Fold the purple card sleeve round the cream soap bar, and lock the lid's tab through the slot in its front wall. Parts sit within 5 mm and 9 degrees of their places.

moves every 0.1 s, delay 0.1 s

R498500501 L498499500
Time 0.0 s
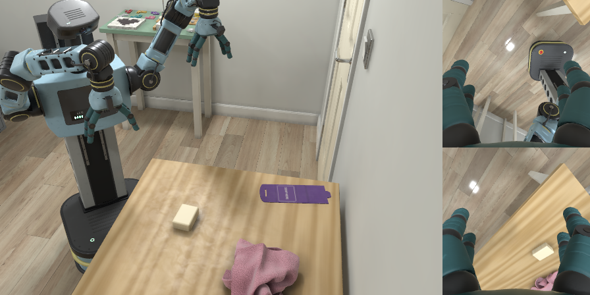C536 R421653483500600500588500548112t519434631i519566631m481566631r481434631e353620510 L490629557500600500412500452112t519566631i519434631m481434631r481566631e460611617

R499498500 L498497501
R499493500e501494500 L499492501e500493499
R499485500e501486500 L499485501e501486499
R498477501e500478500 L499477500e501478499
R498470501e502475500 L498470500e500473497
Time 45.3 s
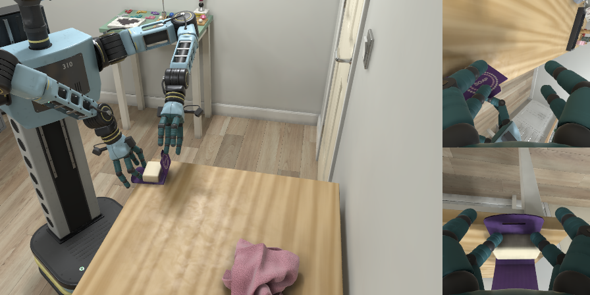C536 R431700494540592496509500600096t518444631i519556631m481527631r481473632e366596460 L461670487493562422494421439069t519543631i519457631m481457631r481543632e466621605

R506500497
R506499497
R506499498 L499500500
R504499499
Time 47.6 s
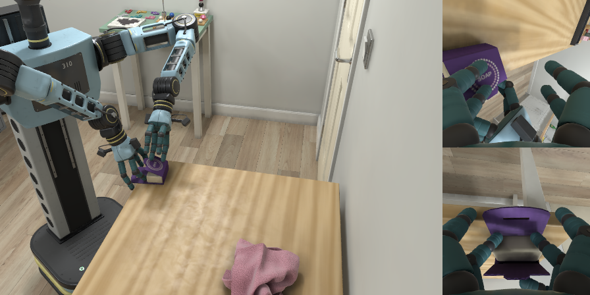C536 R435700492539592496510500599096t519444631i519556631m481527631r481473631e368598461 L449679488486562423502422437069t519543631i519457631m481458631r481543632e467623604

L502510499501500517500
L501508499501500512500m500498500
L499506500500500502500
L496505500499500491500
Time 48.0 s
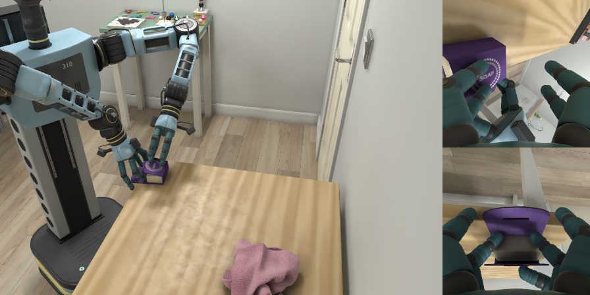C536 R435700492539592496510500599096t519444631i519556631m481527631r481473631e368598461 L450682488475559423516425436066t519543631i519460631m481457631r481543632e467627604

L494504500498500485500m500499500e500494496
L494503500498500483500i500494501m500500499e500497497
L495502500499500486500i500493501m500500499
L496501500499500488500i500492501m500499500
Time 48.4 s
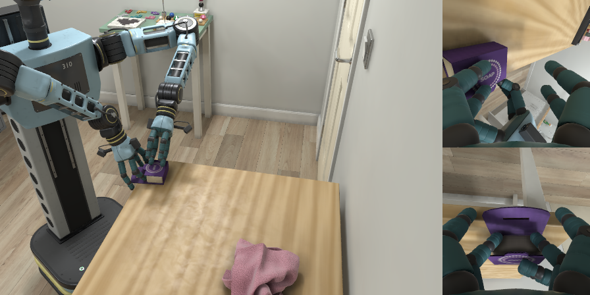C536 R435700492539592496510500599096t519444631i519556631m481527631r481473631e368598461 L449683489484561423505422437064t519543631i519462631m481457631r481543632e467626603

L497501499i500491500m500499501
Li500491500
Li500490499
hold
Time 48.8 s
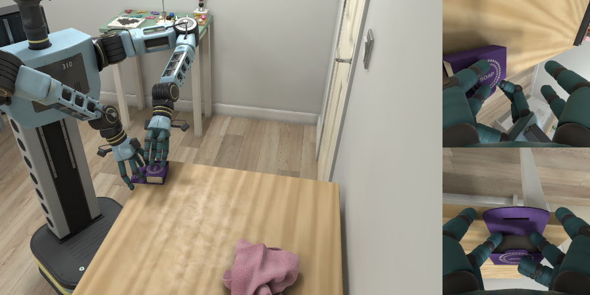C536 R435700492539592496510500599096t519444631i519556631m481527631r481473631e368598461 L449683489489562422498422438066t519543631i519460632m481457631r481543632e467626603

Li500489499
hold
R497500500 Li500489499
R495498500500500499500 Li500488499
R487496501500500497500
R476496502499500494500 Li500487499
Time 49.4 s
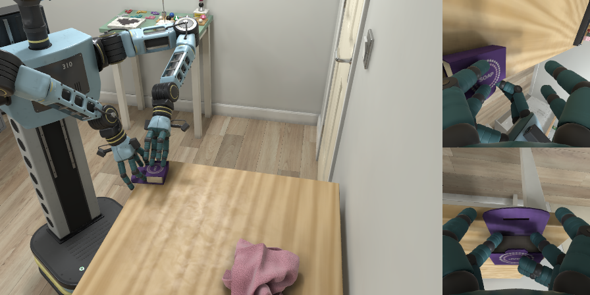C536 R434700493539592496510500599096t519444631i519556631m481527631r481473631e368598461 L449683488489562422498422438067t519543631i519460631m481456632r481543632e467626603

R466499503499500490500
R461503503498500486500 L497501500i500486499
R470503503499500488500
L497501500500500499500
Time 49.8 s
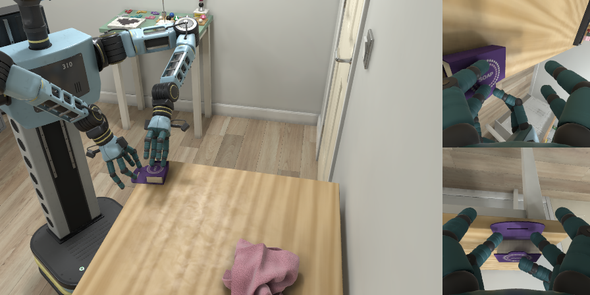C536 R425700493548587494510501599096t519444631i519556631m481527631r481473631e364596457 L449683488489562422498421438067t519543631i519459631m481456632r481543632e467626603

Li500485499
Li500485499
Li500485498
L499500500
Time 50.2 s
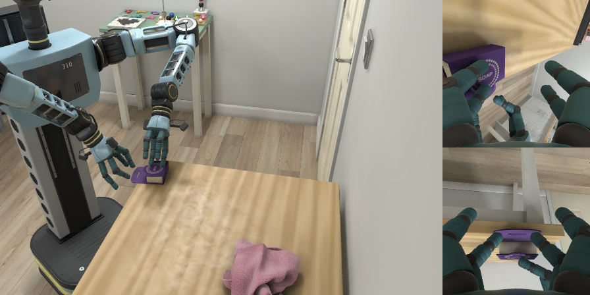C536 R421700494554584494510500599096t519444631i519556631m481527631r481473631e362598454 L448683488490562422497421438068t519543631i519458631m481456632r481543632e467626603

hold
Li500485498
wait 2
Li500486498
R497502500500500498500 L499501501500500500500
R492509500499500492500 L498501501500500499500
R488517501498500485500 L497501502
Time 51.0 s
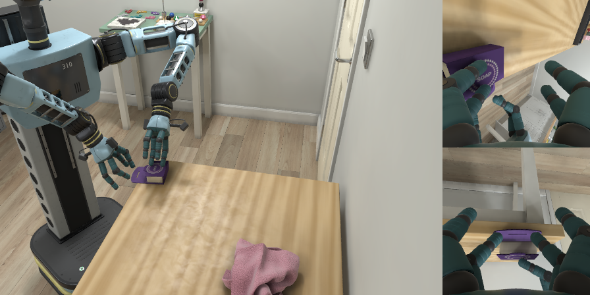C536 R421701494555584494510500599096t519444631i519556631m481527631r481473631e362598454 L448683488490562422497421438070t519543631i519457631m481456632r481543632e467626603

R492523501498500480500 L497501502499500499500
R501524501499500478500 L497502501499500499500
R511517501499500482500 L497502501500500499500
R516507500500500488500e503530493 L497502501500500498500
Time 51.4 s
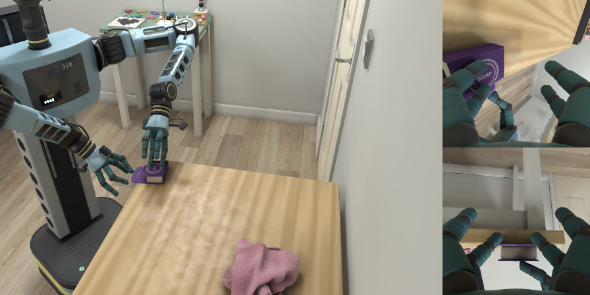C536 R420707494571570493510500599096t519444631i519556631m481527631r481473631e364612447 L447683489491561421495421439070t519543631i519456631m481456632r481543632e467627604

R513494499500500495500e495512493 L497502501500500496500i500488499
R507485499500500501500e491495494 L497502501499500495500
R503481499500500506500e491480499 L497502501499499496500
R504480500501500509500e494471505
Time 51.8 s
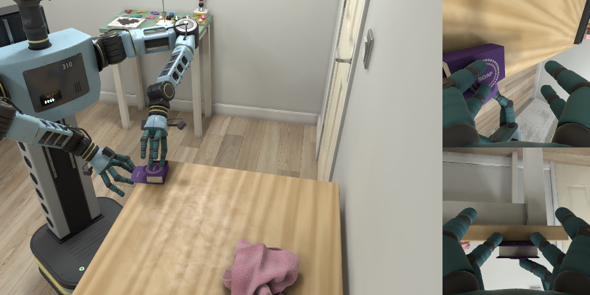C536 R424705493573568492510500599096t519444631i519556631m481528631r481473631e363617445 L447683489494561421491421439070t519543631i519456631m481456632r481543632e467628603

R506481499501500511500 L499502500500499499500
R508482500501500511500 L499501500i500488499
R508485500501500510500 Lm500500499
R508488500501500508500 L499501500500500501500i500489499
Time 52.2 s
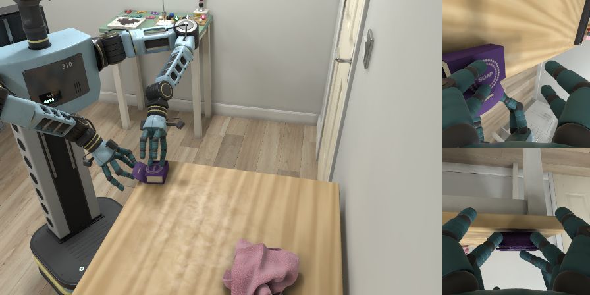C536 R426700493566575493510501599096t519444631i519556631m481528631r481473631e362609447 L447683489495561421491421439070t519543631i519456631m481457632r481543632e467628603

R508490500501500506500 L500501501500500503500
R508492500501500505500 L501500500500500505500
R507494500501500505500 L502499500501500508500
R506496500 L503499500501500508500
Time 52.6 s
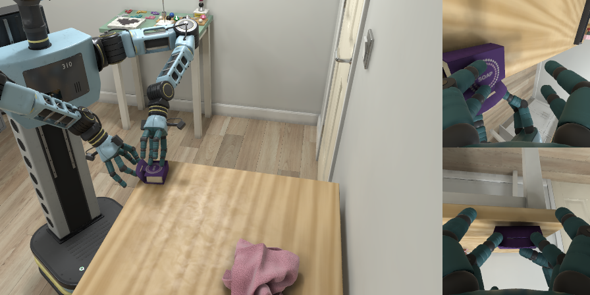C536 R428697493560580494510500599096t519444631i519556631m481527631r481473631e362603450 L447683489492561421493421439070t519543631i519456631m481457631r481543632e467627603

R505497500500500503500 L502499500i500490499
R504498500500500502500
R503498500500500502500 L498501500500500498500
L497502500499500494500
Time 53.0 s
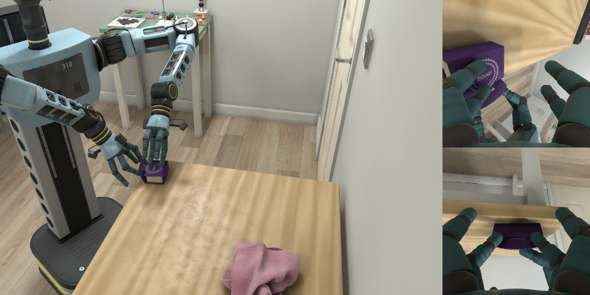C536 R430696493557582494510500599096t519444631i519556631m481527631r481473631e362600453 L447682489489562422498421438070t519543631i519456631m481457631r481543632e467626603

L496503501499500492500
R500500499500500501500 L496503500499499492500i500491500
R501500499 L496502500499499493500
R501500499500500501500 L497502500499499495500i500491500
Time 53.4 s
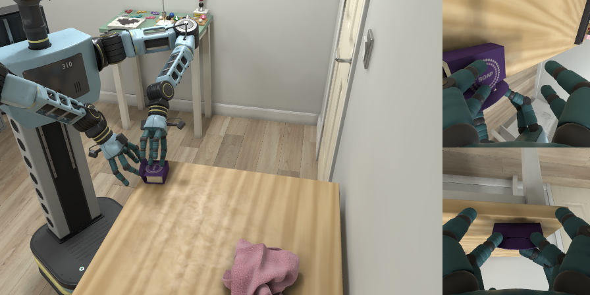C536 R430696493556583494510500600096t519444631i519556631m481527631r481473631e363599453 L447683489494562422491421439070t519543631i519456631m481457631r481543632e467627603

R502500500500500501500 L499502500499500498500
R502500500500500502500 L500501500500500502500
R503499500 L502501499500500506500i500492499m500500501
R504499499501500502500 L503501499500500509500
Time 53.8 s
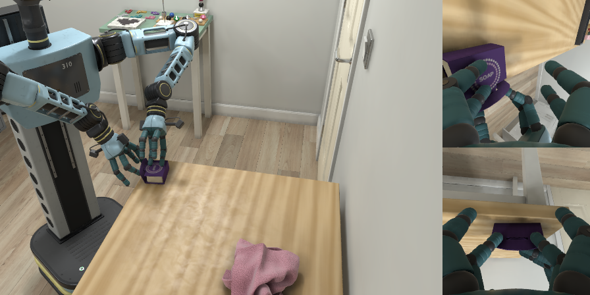C536 R431696493555583494510501600096t519444631i519556631m481527631r481473631e363599454 L446683489496562421490422439070t519543631i519457632m481457631r481543632e467628603

R504498499501500503500 L503501499500500508500
R504498499501500503500
R504498500500500503500
R504498500500500503500e503494508 Li500490499
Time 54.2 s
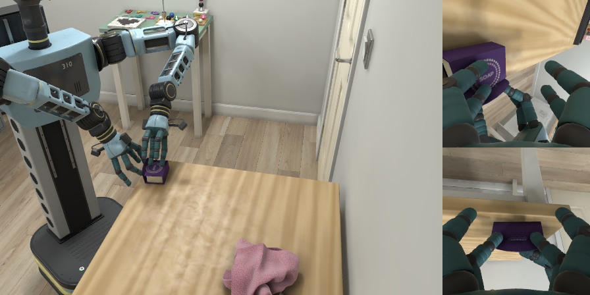C536 R432696493552585495510500600096t519444631i519556631m481527631r481473631e363598455 L447683489491562422496421438069t519543631i519458631m481457632r481543632e467627603

Re502495507 L499502499500500501500
Le500498496
hold
hold
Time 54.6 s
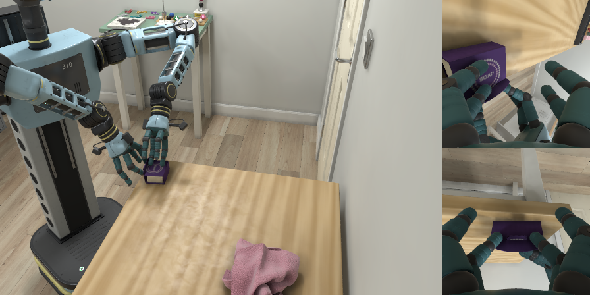C536 R433695493550586495510500599096t519444631i519556631m481527631r481473632e364596457 L448683489491562422496421438068t519543631i519458631m481457632r481543632e467627603

hold
R499499500 L498500500t500502500i500488500m500499500r500502500
R493498500 L500493500t500511500i500478498m500490500r500510500
R486494501 L502483503t500510500i500476497
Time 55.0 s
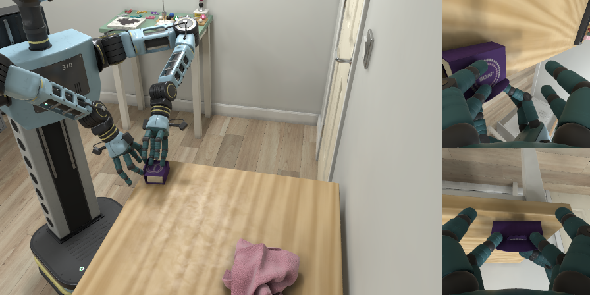C536 R433695493550586495510500600096t519444631i519556631m481527631r481473632e364596458 L448683489491562422496421438070t519544631i519457631m481457632r481544632e467626603

R479487502t500495500i500506500m500510500r500490500 L510470515i500475496
R476477503t500490500i500510500m500529500r500471500 L517459528499500499500i500481495m500496499
R474465503t500493500i500508500m500530500r500469500e471473499 L522451538499500498500i500498499
R474457503t499500500i500501500e465469501 L521451541i500510503
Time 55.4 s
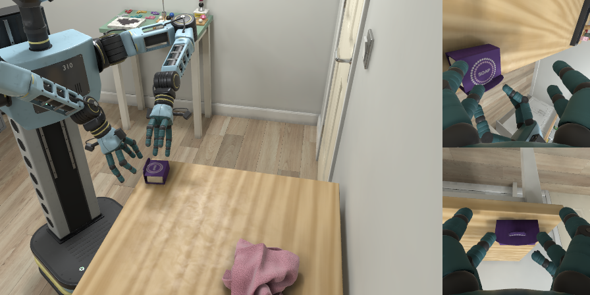C536 R427690493550586495510500600110t519437631i519563631m481543632r481457633e359593456 L452673494491562422496421438103t519553631i519433628m481447631r481552632e465625610

R481466502t499505500i500495500 L514465530i500513503
R489481501r500496499 L507481516500501499500i500510502
hold
Rt500501500
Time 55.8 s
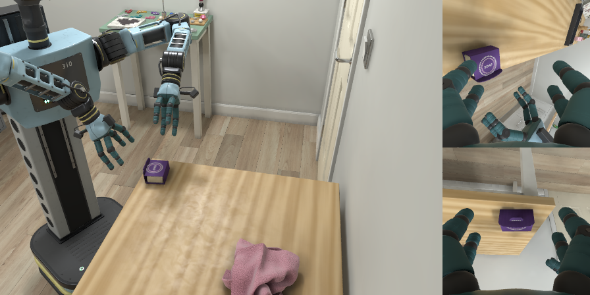C536 R421680494550586495510500600103t518440631i519560632m481558632r481441632e350585456 L457663504492561421495421439091t519553631i519445631m481447631r481552632e458627623

hold
hold
hold
R498500500
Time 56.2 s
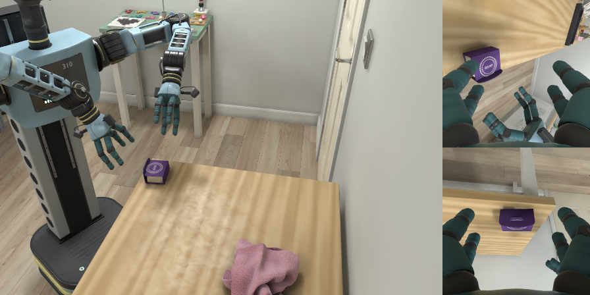C536 R421680494550586495510500600102t518441631i519559631m481558631r481441631e350585456 L457662504492561422494421439090t519553631i519446631m481447631r481552632e458627623

hold
hold
hold
hold
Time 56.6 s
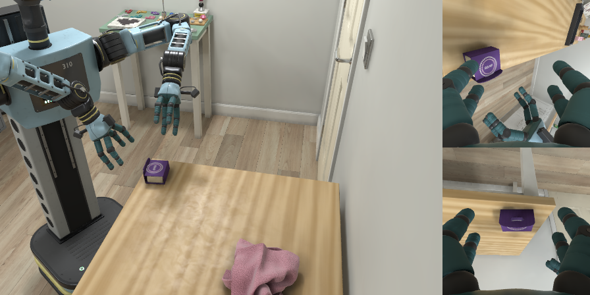C536 R421680494550586495510500600102t518441631i519559631m481558631r481441631e350585456 L457662504492561422494421439090t519553631i519446631m481447631r481552632e458627623

hold
hold
hold
hold
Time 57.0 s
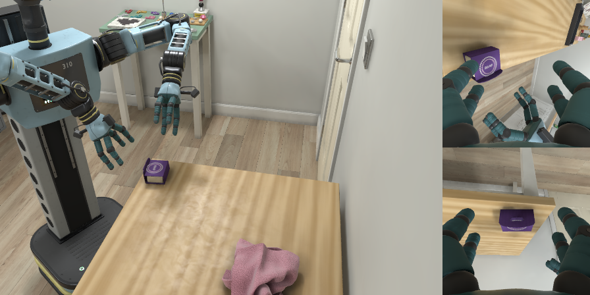C536 R421680494550586495510500600102t518441631i519559631m481558631r481441631e350585456 L457662504492561422494421439090t519553631i519446631m481447631r481552632e458627623

done
